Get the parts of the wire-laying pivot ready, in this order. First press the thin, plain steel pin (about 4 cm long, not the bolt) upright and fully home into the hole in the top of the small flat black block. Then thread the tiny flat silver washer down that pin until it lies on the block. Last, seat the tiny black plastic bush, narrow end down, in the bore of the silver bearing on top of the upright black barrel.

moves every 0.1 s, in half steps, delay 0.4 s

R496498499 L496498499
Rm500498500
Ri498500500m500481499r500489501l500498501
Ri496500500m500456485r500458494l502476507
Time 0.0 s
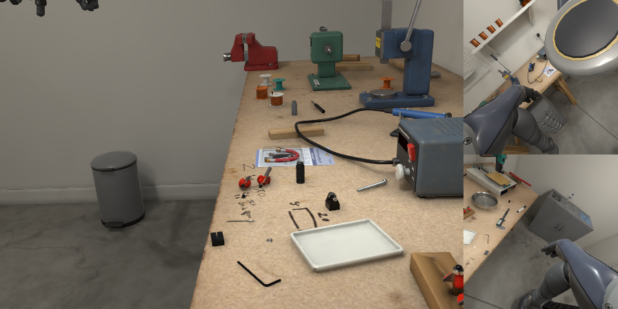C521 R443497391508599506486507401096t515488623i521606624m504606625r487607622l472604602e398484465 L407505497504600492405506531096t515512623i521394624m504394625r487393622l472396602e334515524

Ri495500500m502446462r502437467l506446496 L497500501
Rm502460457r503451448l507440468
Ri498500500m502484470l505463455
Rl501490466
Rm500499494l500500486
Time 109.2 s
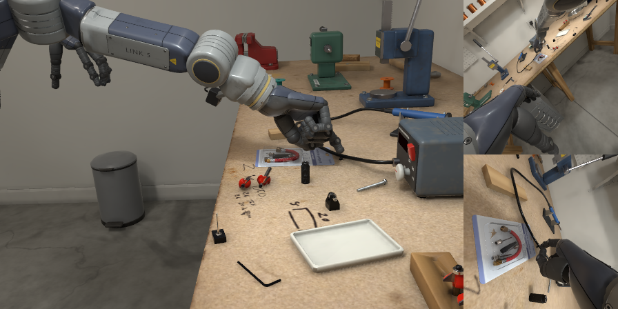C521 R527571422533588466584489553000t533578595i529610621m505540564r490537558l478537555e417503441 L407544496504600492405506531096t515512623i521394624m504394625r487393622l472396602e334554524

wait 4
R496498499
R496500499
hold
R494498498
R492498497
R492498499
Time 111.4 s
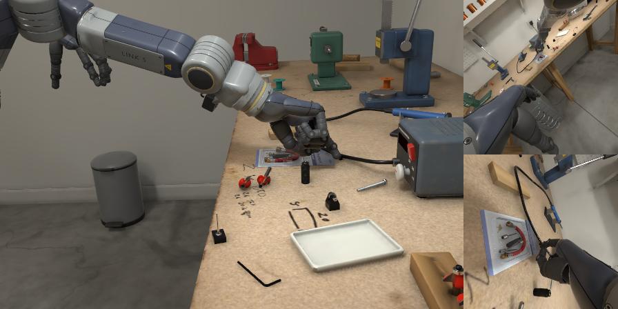C521 R525572421533588466584489553000t533578595i529610621m505540564r490537558l478537555e417503441 L407544496504600492405506531096t515512623i521394624m504394625r487393622l472396602e334554524

hold
R499496502
R501494504
R504496506
R506496506
R503498503
R499498502
R497498501
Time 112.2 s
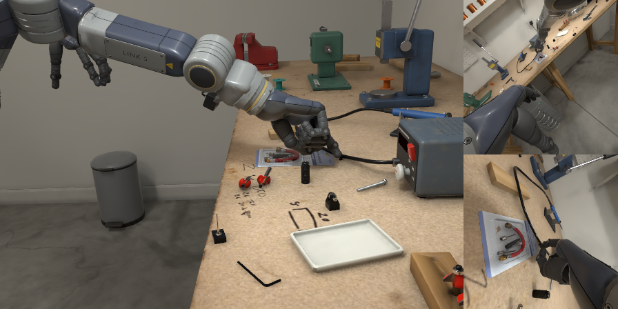C521 R526572422533588466584489553000t533578595i529610621m505540564r490537558l478537555e417503441 L407544496504600492405506531096t515512623i521394624m504394625r487393622l472396602e334554524

R498500499
hold
hold
hold
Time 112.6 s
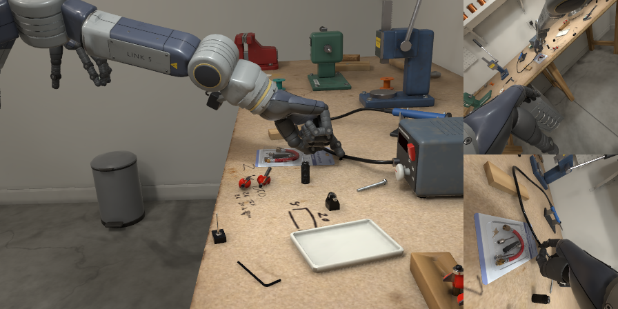C521 R527572423533588466584489553000t533578595i529610621m505540564r490537558l478537555e418505441 L407545496504600492405506531096t515512623i521394624m504394625r487393622l472396602e334554524

hold
hold
hold
hold
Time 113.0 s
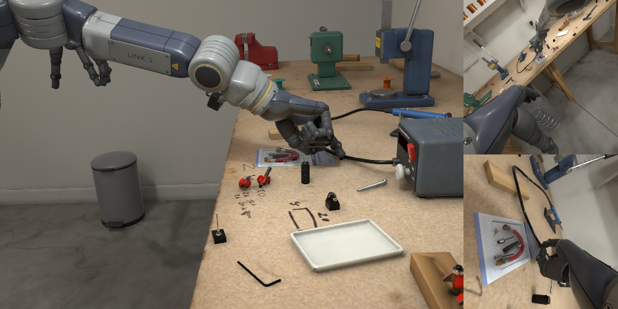C521 R527572423533588466584489553000t533578595i529610621m505540564r490537558l478537555e418505441 L407544496504600492405506531096t515512623i521394624m504394625r487393622l472396602e334554524

hold
R494498500
R492498497
R492498497i500499500
R492498497
R491496497
R491496497
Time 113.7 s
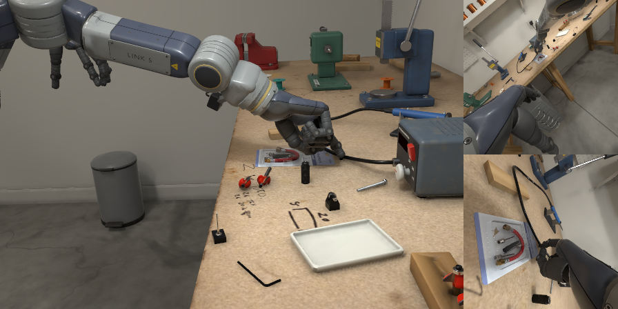C521 R527572422533588466584489553000t533578595i529610621m505540564r490537558l478537555e418505441 L407545496504600492405506531096t515512623i521394624m504394625r487393622l472396602e334554524

R491498497i500501500
hold
hold
hold
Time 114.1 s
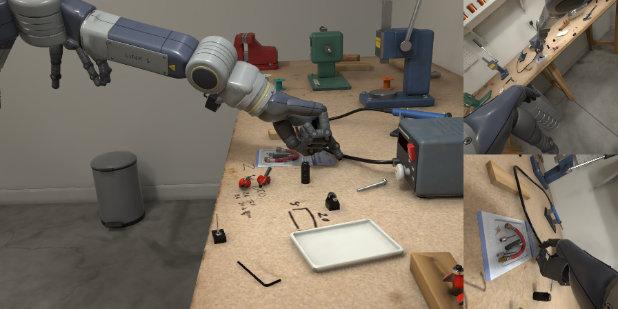C521 R526572422533588466584489553000t533578595i529609621m505540564r490537558l478537555e417504441 L407545496504600492405506531096t515512623i521394624m504394625r487393622l472396602e334554524

hold
hold
hold
hold
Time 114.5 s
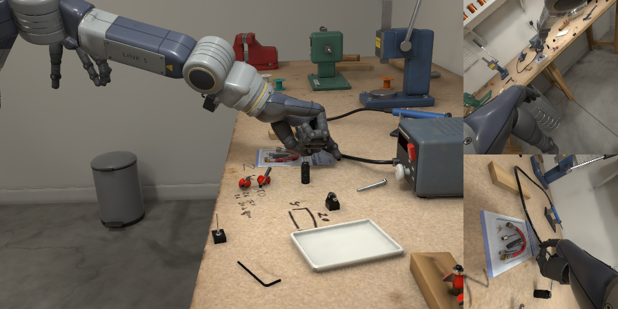C521 R526572422533588466584489553000t533578595i529610621m505540564r490537558l478537555e417503441 L407544496504600492405506531096t515512623i521394624m504394625r487393622l472396602e334554524

hold
hold
R494496498
R492496497
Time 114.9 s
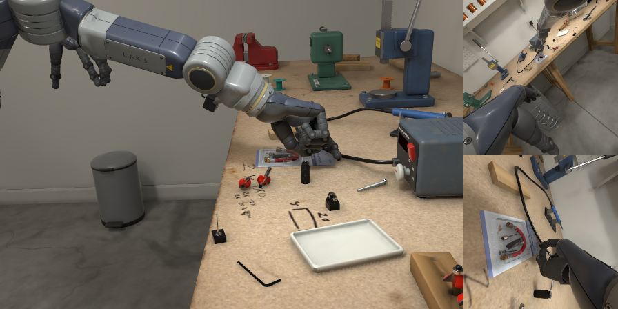C521 R525572421533588466584489553000t533578595i529610621m505540564r490537558l478537555e417503441 L407544496504600492405506531096t515512623i521394624m504394625r487393622l472396602e334554524

R492496497
R491498497
R491498497
R491498497
R491498497
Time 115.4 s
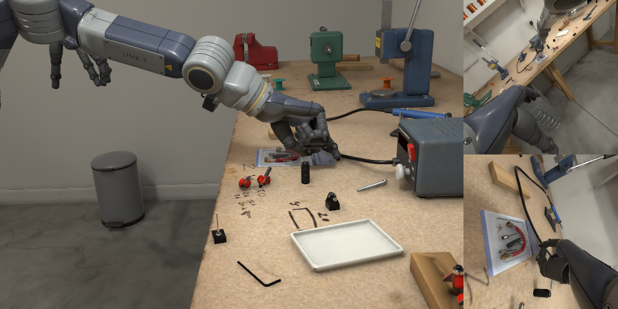C521 R525572421533588466584489553000t533578595i529610621m505540564r490537558l478537555e417503442 L407545496504600492405506531096t515512623i521394624m504394625r487393622l472396602e334554524

R491496497
R491496497
R491498497e495508509
R492498497
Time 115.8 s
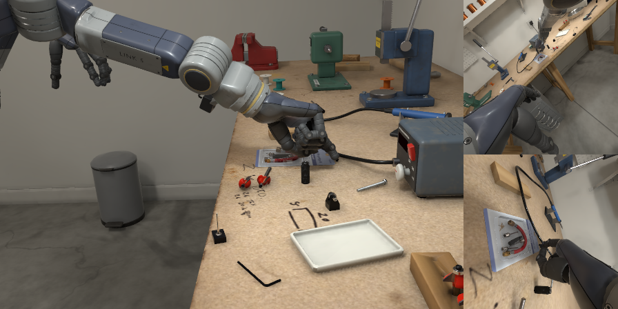C521 R524572421533588466584489553000t533578595i529610621m505540564r490537558l478537555e417502442 L407545496504600492405506531096t515512623i521394624m504394625r487393622l472396602e334554524

hold
hold
hold
hold
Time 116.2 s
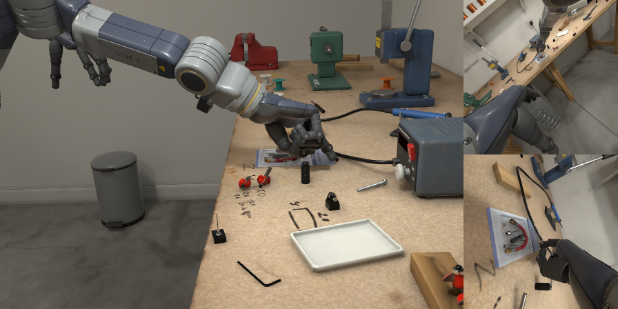C521 R523572420533588466584489553000t533578595i529610621m505540564r490537558l478537555e416501443 L407544496504600492405506531096t515512623i521394624m504394625r487393622l472396602e334554524

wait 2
R496494501
R497492501
R501492504497502503500
R504492508495504507500
R505492510495504509500
R505494508495506509500
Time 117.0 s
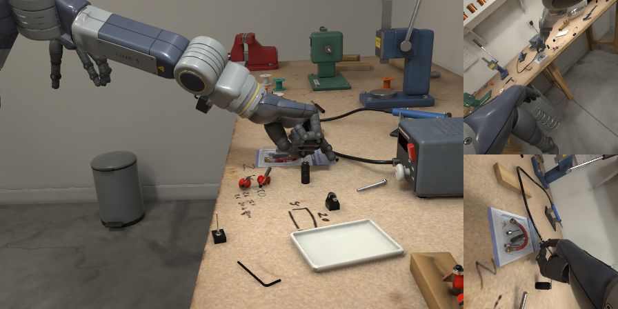C521 R523572420533588466584489553000t533578595i529610621m505540564r490537558l478537555e416502443 L407545496504600492405506531096t515512623i521394624m504394625r487393622l472396602e334554524

R505494508495506507500
R504494508497504508500
R501496504499502504500
hold
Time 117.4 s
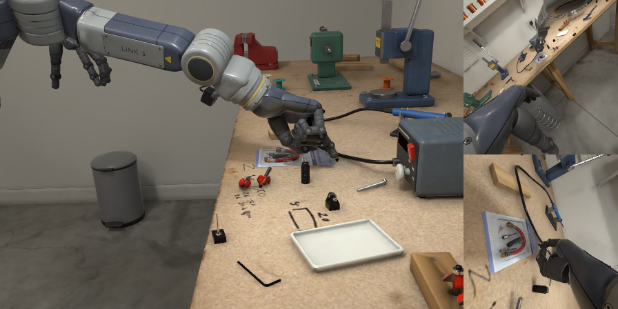C521 R524571421528588462586494551000t533578595i529610621m505540564r490537558l478537555e416505444 L407545496504600492405506531096t515512623i521394624m504394625r487393622l472396602e334554524

hold
R496496501500500500500
hold
hold
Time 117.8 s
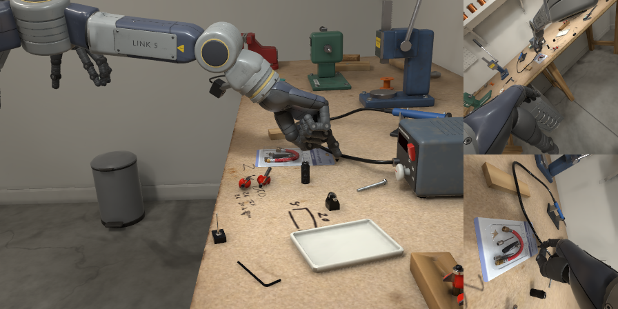C521 R525570422522589459587500548000t533578595i529610621m505540564r490537558l478537555e417509443 L407545496504600492405506531096t515512623i521394624m504394625r487393622l472396602e334554524

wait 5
R496500501
hold
R496500501
R498500499
hold
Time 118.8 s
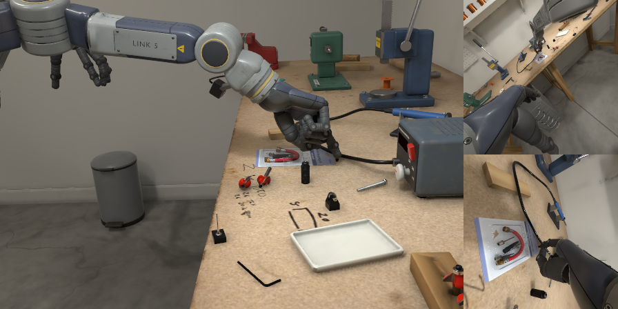C521 R525570422522589459588500548000t533578595i529610621m505540564r490537558l478537555e417509443 L407545496504600492405506531096t515512623i521394624m504394625r487393622l472396602e334554524

R497498497
R496498494i500499500
R496498492
R496498492
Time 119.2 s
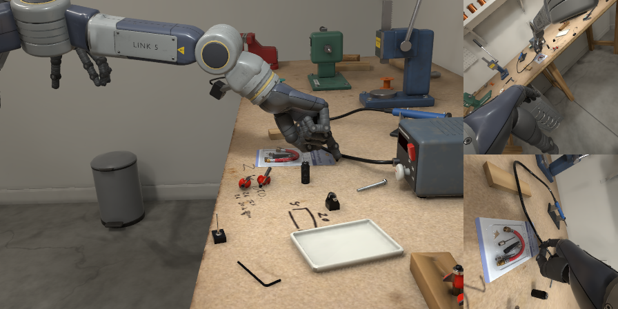C521 R525571422523589459587500548000t533578595i528610621m505540564r490537558l478537555e417509443 L407544496504600492405506531096t515512623i521394624m504394625r487393622l472396602e334554524

R496498492i501499501
R495498490
R495498490
R497498490
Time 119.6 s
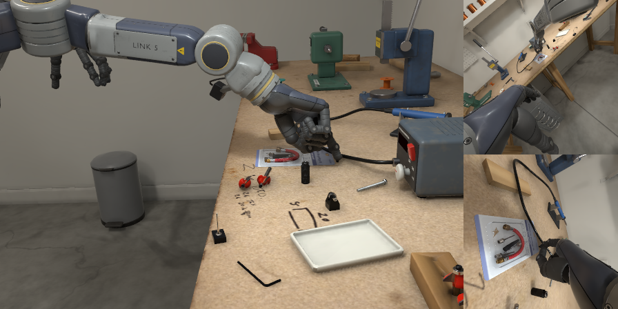C521 R525571422523588459587500548000t533578595i528610621m505540564r490537558l478537555e417509442 L407544496504600492405506531096t515512623i521394624m504394625r487393622l472396602e334554524

R497496490i500501500
hold
hold
hold
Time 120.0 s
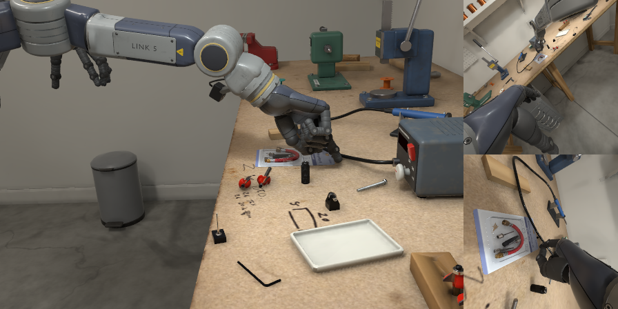C521 R525571419523589459588500548000t533578595i529609622m505540564r490537558l478537555e418509442 L407545496504600492405506531096t515512623i521394624m504394625r487393622l472396602e334554524

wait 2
R495492507
R493486512
R493486521
R495492526e495500507
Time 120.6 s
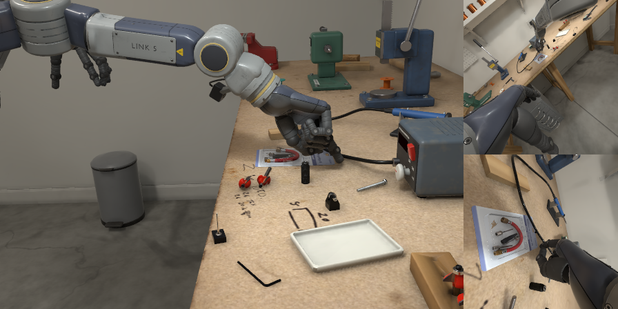C521 R525571418522589459588500548000t533578595i529610622m505540564r490537558l478537555e418509441 L407544497504600492405506531096t515512623i521394624m504394625r487393622l472396602e334554524

R496498528
R496498528
R496498528
R495498526
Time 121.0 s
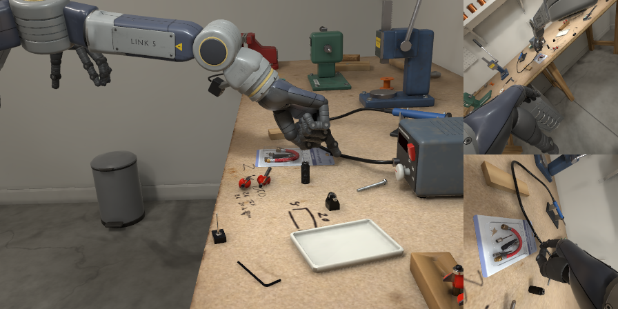C521 R525569421522589459588500548000t533578595i529610622m505540564r490537558l478537555e417508443 L407544496504600492405506531096t515512623i521394624m504394625r487393622l472396602e334554524

R495500515
R496500505
hold
hold
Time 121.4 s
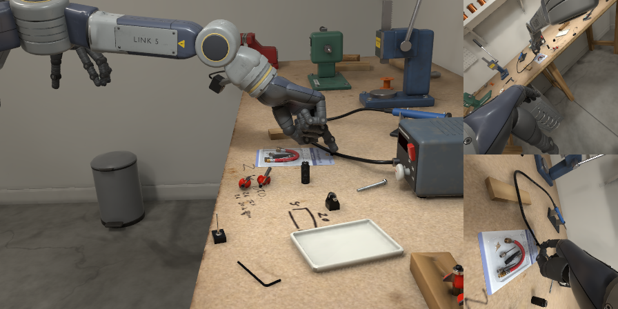C521 R525569428523588459588500548000t533578595i529610622m505540564r490537558l478537555e416509445 L407545496504600492405506531096t515512623i521394624m504394625r487393622l472396602e334554524

hold
hold
hold
hold
hold
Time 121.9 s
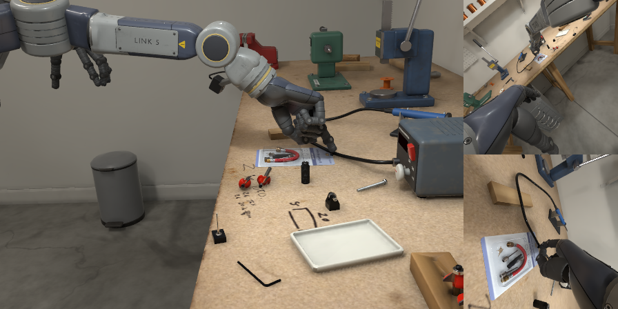C521 R524570429522589459588500548000t533578595i529610622m505540564r490537558l478537555e415510446 L407544496504600492405506531096t515512623i521394624m504394625r487393622l472396602e334554524

hold
R496500501 L496502501
hold
R496500499
hold
L498500499
Ri499500499
hold
Ri500500499
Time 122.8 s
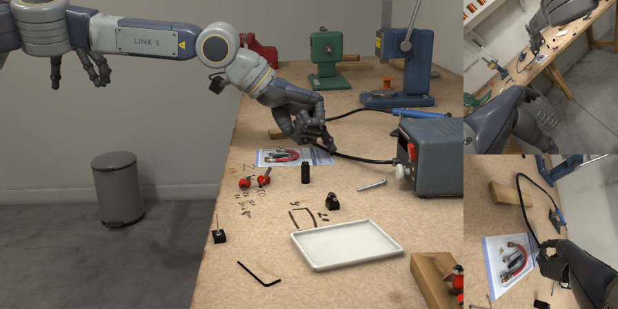C521 R524570429522589459588500548000t533578595i529610622m505540564r490537558l478537555e415510446 L407545497504600492405506531096t515512623i521394624m504394625r487393622l472396602e334554524

hold
R494496500
R492496499i500500501
hold
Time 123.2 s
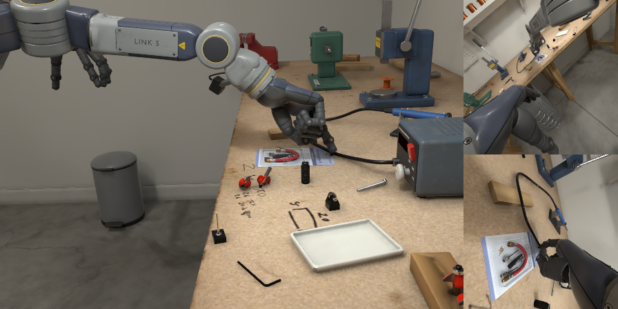C521 R525570429522589459588500548000t533578595i528610621m505540564r490537558l478537555e416510446 L407545496504600492405506531096t515512623i521394624m504394625r487393622l472396602e334554524

R494498500
R494498500
hold
hold
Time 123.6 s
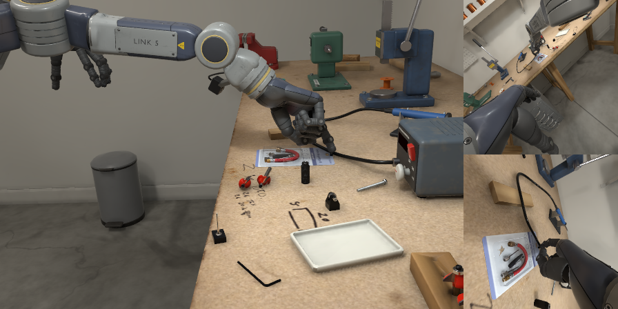C521 R524570429522589459587500548000t533578595i529610621m505540564r490537558l478537555e415510446 L407545496504600492405506531096t515512623i521394624m504394625r487393622l472396602e334554524

hold
hold
hold
hold
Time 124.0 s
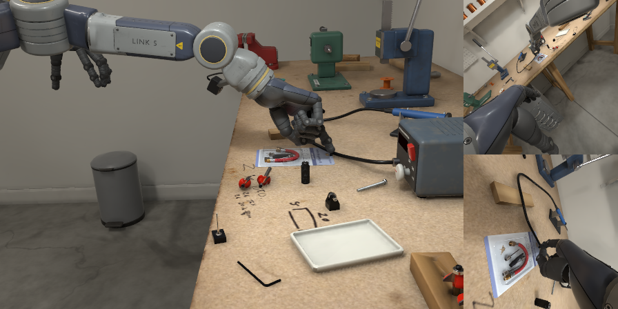C521 R524570429523589459587500548000t533578595i529610622m505540564r490537558l478537555e415509446 L407545496504600492405506531096t515512623i521394624m504394625r487393622l472396602e334554524

hold
R494498498
hold
R494498500i500501499
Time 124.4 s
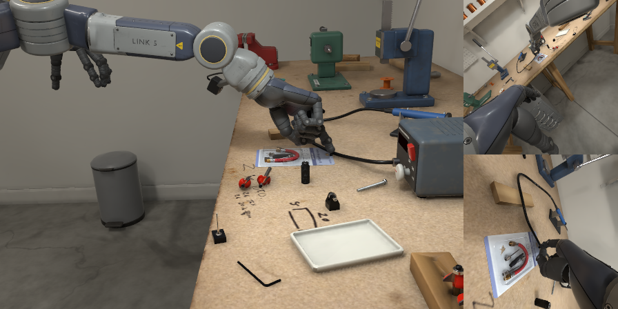C521 R524570429522589459588500548000t533578595i529610622m505540564r490537558l478537555e415509446 L407545496504600492405506531096t515512623i521394624m504394625r487393622l472396602e334554524

R492498499i500500499
hold
R494498500i500499500
R494498500
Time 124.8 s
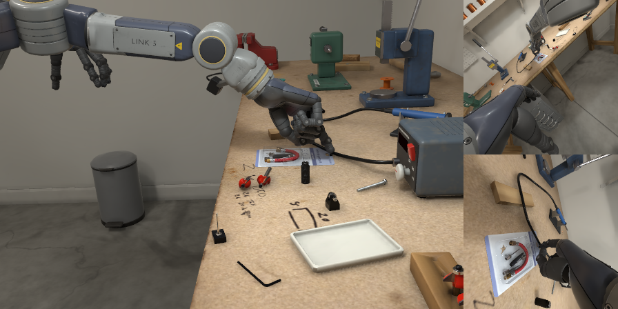C521 R523570429523589459588500548000t533578595i529610622m505540564r490537558l478537555e415509447 L407545496504600492405506531096t515512623i521394624m504394625r487393622l472396602e334554524

R494496500
R494496500
hold
hold
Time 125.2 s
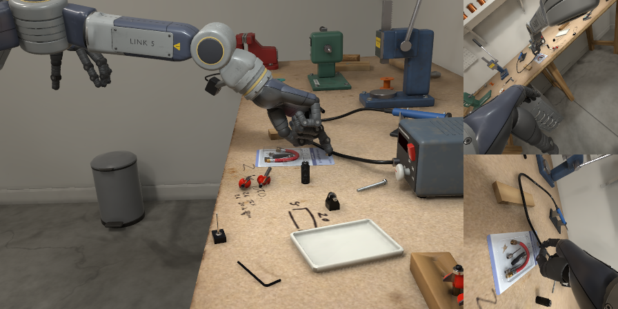C521 R523570429523588459587500548000t533578595i529610621m505540564r490537558l478537555e414509447 L407545496504600492405506531096t515512623i521394624m504394625r487393622l472396602e334554524

hold
hold
hold
hold
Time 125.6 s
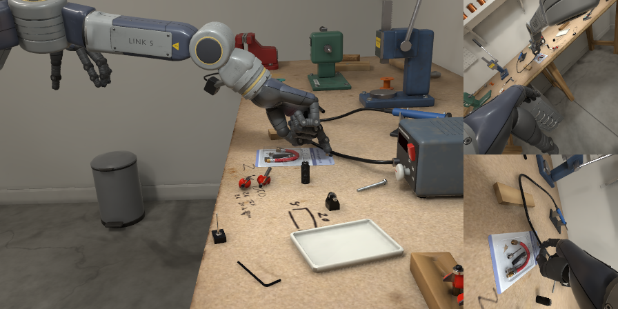C521 R522570429523589459587500548000t533578595i529610621m505540564r490537558l478537555e414508448 L407545496504600492405506531096t515512623i521394624m504394625r487393622l472396602e334554524

hold
R496494499
R501494496
R506496494
R507498492
R506496494
R504498495
R501500498
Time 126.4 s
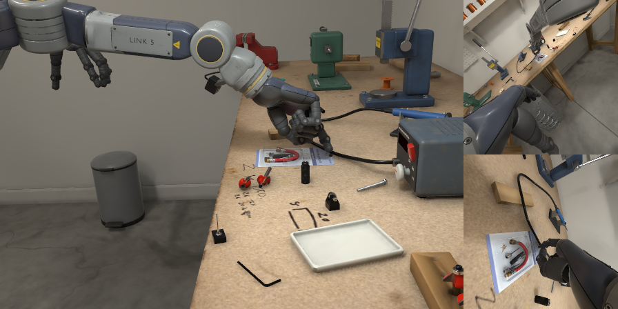C521 R523570428522588459588500548000t533578595i529610621m505540564r490537558l478537555e414508447 L407545497504600492405506531096t515512623i521394624m504394625r487393622l472396602e334554524

R499500497
R496500499
hold
hold
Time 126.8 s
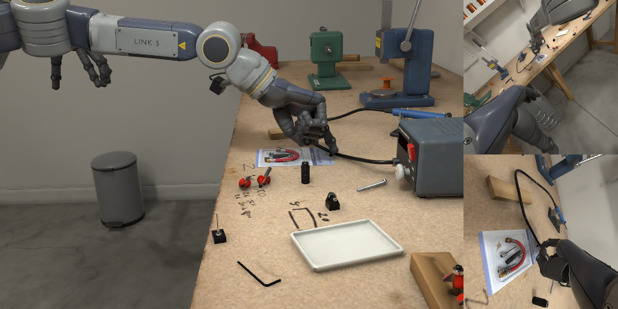C521 R525570427522589459588500548000t533578595i529610621m505540564r490537558l478537555e416510445 L407545496504600492405506531096t515512623i521394624m504394625r487393622l472396602e334554524

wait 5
R497498501
R497500501
R496500501
R494498500
hold
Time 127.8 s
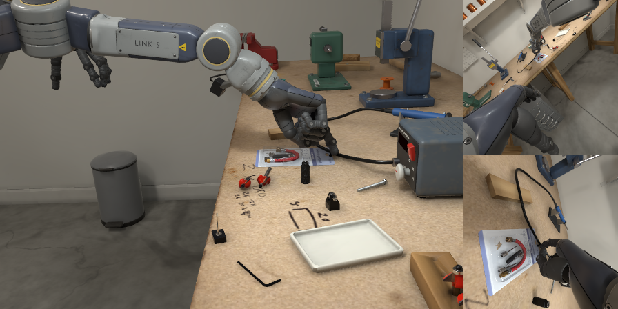C521 R525570427522589459588500548000t533578595i529610621m505540564r490537558l478537555e416510444 L407545496504600492405506531096t515512623i521394624m504394625r487393622l472396602e334554524

R493496502
hold
hold
R496496501
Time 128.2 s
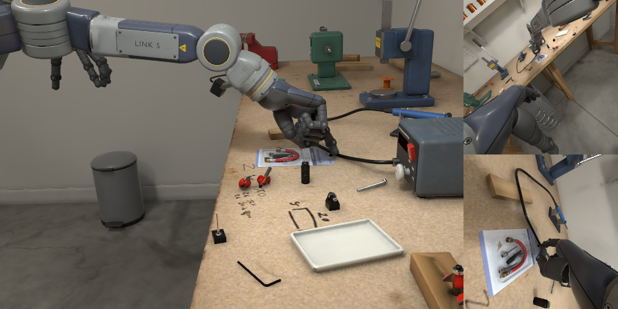C521 R525571427522589459588500548000t533578595i528610621m505540564r490537558l478537555e416510445 L407545496504600492405506531096t515512623i521394624m504394625r487393622l472396602e334554524

hold
hold
hold
hold
hold
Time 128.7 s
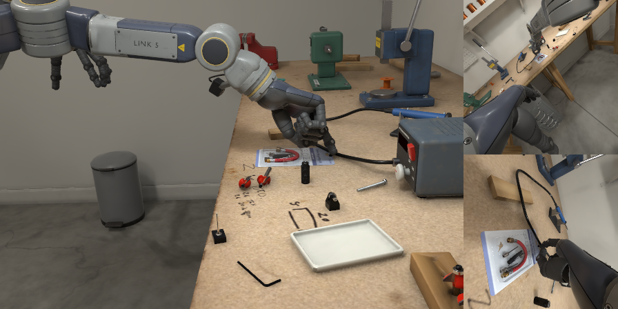C521 R524570428522589459588500548000t533578595i529610621m505540564r490537558l478537555e416510445 L407545496504600492405506531096t515512623i521394624m504394625r487393622l472396602e334554524

hold
R494498500
hold
R493496502
hold
R493496502
hold
R493496502
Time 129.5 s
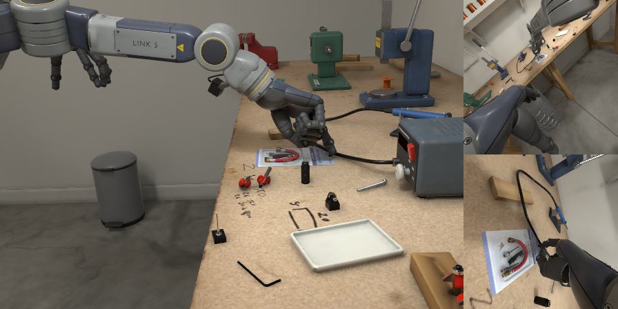C521 R524571428522589459588500548000t533578595i529610621m505540564r490537558l478537555e416510446 L407545496504600492405506531096t515512623i521394624m504394625r487393622l472396602e334554524

hold
hold
hold
hold
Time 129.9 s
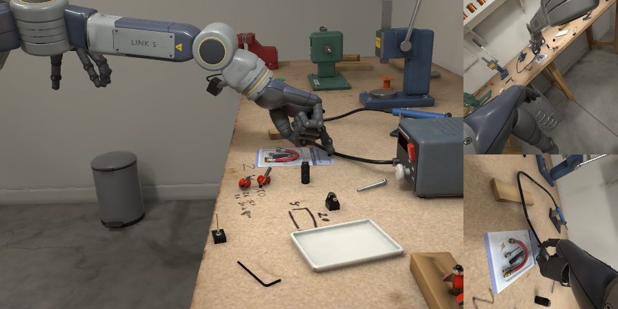C521 R523570428522589459587500548000t533578595i529610621m505540564r490537558l478537555e415509446 L407545496504600492405506531096t515512623i521394624m504394625r487393622l472396602e334554524

hold
hold
hold
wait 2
R494498500
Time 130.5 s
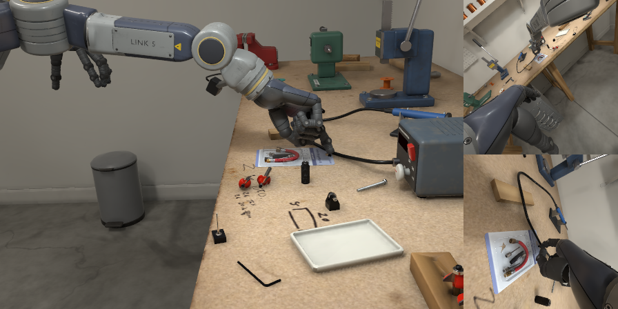C521 R523570428522589459588500548000t533578595i529610621m505540564r490537558l478537555e415509447 L407545496504600492405506531096t515512623i521394624m504394625r487393622l472396602e334554524

R493498502
R492498504
R490498505
R490498505i500499501
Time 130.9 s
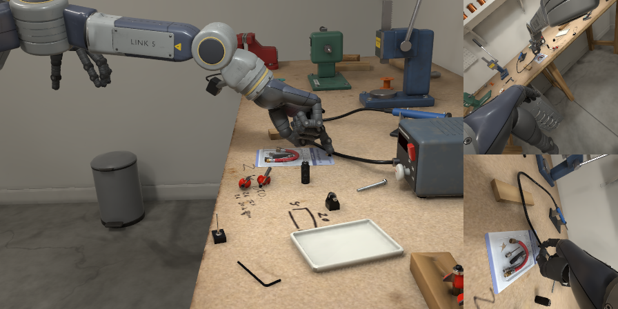C521 R523570428522589459588500548000t533578595i529610621m505540564r490537558l478537555e415509447 L407545496504600492405506531096t515512623i521394624m504394625r487393622l472396602e334554524

R490498503
R490498503i500500501
R490498503i500501500
R492496504
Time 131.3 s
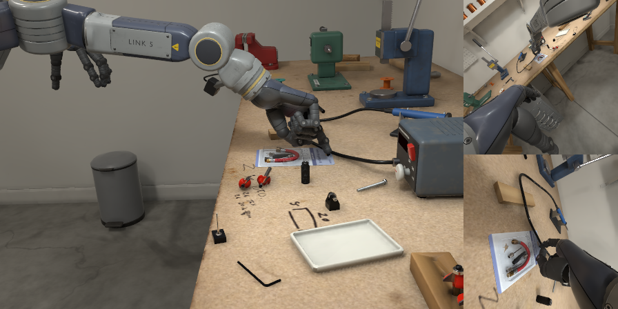C521 R522570429523589459588500548000t533578595i529610621m505540564r490537558l478537555e414509448 L407545496504600492405506531096t515512623i521394624m504394625r487393622l472396602e334554524

R492494504
hold
hold
hold
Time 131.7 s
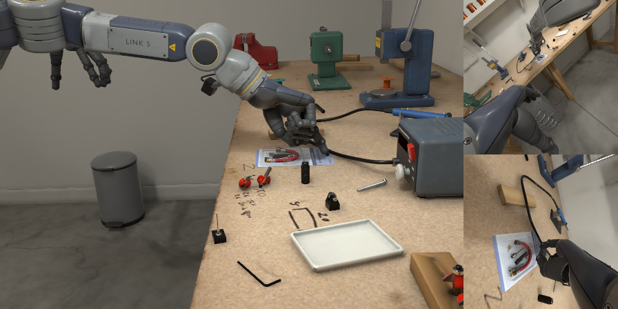C521 R521570430523588459588500548000t533578595i529610622m505540564r490537558l478537555e413508449 L407545496504600492405506531096t515512623i521394624m504394625r487393622l472396602e334554524

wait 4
R499498504
R502498507
R504500506
R505500504
R501502503
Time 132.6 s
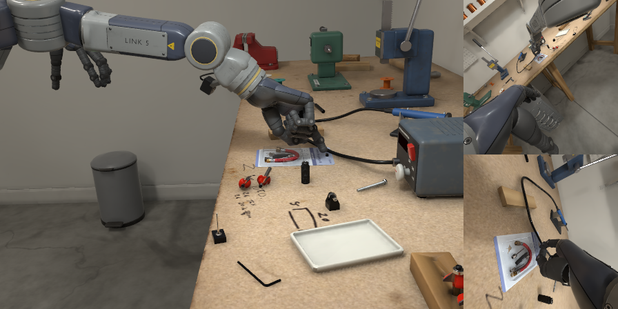C521 R520570430522589459588500548000t533578595i529610622m505540564r490537558l478537555e412508450 L407545496504600492405506531096t515512623i521394624m504394625r487393622l472396602e334554524

R497502501
hold
hold
R497498497
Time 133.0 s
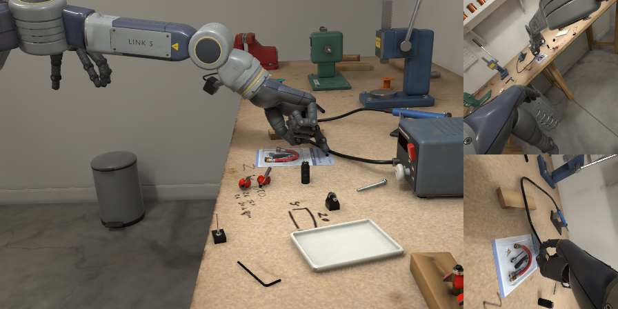C521 R522570431522589459588500548000t533578595i529610622m505540564r490537558l478537555e413510449 L407545497504600492405506531096t515512623i521394624m504394625r487393622l472396602e334554524

R498498495e505500493
R498498493e503498492
R498496493e502500494
Re501502496
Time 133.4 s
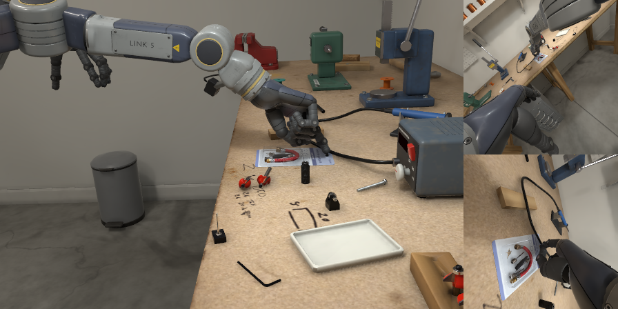C521 R522571431522589459588500548000t533578595i529610622m505540564r490537558l478537555e413510449 L407545496504600492405506531096t515512623i521394624m504394625r487393622l472396602e334554524

R494498498
hold
hold
hold
